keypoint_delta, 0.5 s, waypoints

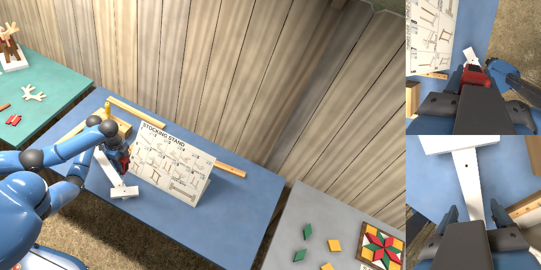R -330 1475 1031, 0 100 1, 79 0 61, 77. L -166 1285 829, 25 96 -14, -43 -2 -90, 46. Base. Camera 1544, 12 77 63, 99 -15 0

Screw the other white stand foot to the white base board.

R500500500 L440424648537501533496495525 B500500500
